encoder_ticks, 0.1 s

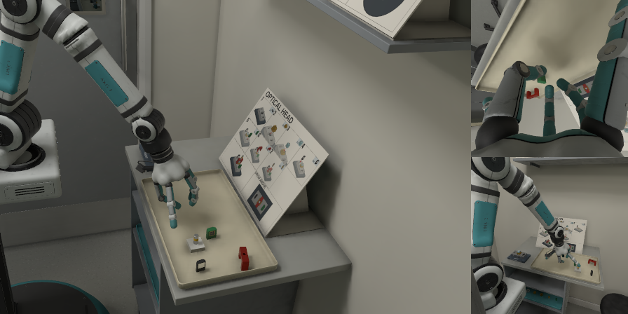R joints 28 7 133 5 16 -24, 485 -216 934, 38 -17 -91, 91 -11 40, 27, tips 0 -22 147, 113 -37 129, 13 18 147, -13 17 147, -113 -37 129. Torso joints 634. Base. Camera 163 -1301 1808, 33 78 -53, 94 -33 10
2364,2127,3559,2106,2230,1772,27,0,-22,147,113,-37,129,13,18,147,-13,17,147,-113,-37,129,634,0,0,2048

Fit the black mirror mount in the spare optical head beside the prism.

2398,2155,3519,2091,2258,1942,27,0,-21,146,113,-37,129,12,17,147,-13,17,147,-113,-37,129,634,0,0,2048
